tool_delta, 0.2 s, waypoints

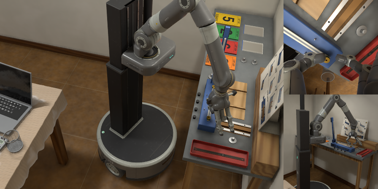R 418 1397 1134, 3 100 -1, 35 -2 -94, 24, tips 0 -25 158, 30 123 158, 0 22 160, -30 120 161. Base. Camera 1495, 2 74 67, 100 -2 0

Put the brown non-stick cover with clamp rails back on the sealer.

R511505499500503455501t500500501i500501499m500500500r500503497 B500500500
